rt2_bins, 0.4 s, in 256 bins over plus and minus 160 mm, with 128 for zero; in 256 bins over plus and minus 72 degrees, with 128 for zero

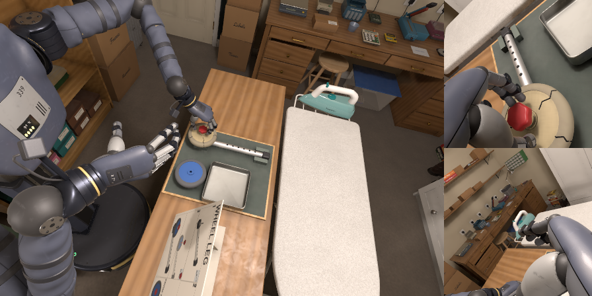R 439 -59 491, -2 96 -27, 100 4 7, 96, tips 15 -12 123, 21 106 124, 4 106 125, -13 107 122, -28 104 102. L 533 249 108, -1 0 -100, -99 10 1, 44, tips 15 -17 124, 24 -76 125, 7 -77 125, -10 -41 64, -22 -40 58. Camera 576 -346 888, 5 55 -83, 99 8 11

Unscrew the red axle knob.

0 128 128 128 128 128 128 0 128 128 128 128 128 128 128 128 128 128 128 128 128 128 128 128 128 128 128 128 87 137 128 128 128 128 128 128 128 128 128 128 129 129 129 128 129
